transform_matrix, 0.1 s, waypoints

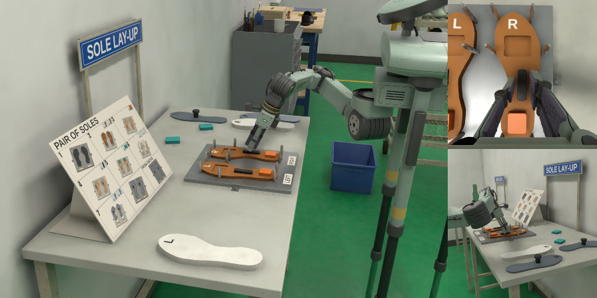R 620 38 57, 39 2 -92, 4 -100 0, 26. Base. Camera 353 1550 712, 22 -89 -40, -97 -24 1
matrix: 0.918 0.036 0.395 0.620 0.032 -0.999 0.017 0.038 0.395 -0.003 -0.919 0.057; gripper: 0.026
base: 0.000 0.000 0.000

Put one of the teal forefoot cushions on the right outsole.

matrix: 0.919 0.034 0.393 0.631 0.033 -0.999 0.010 0.027 0.393 0.004 -0.920 0.086
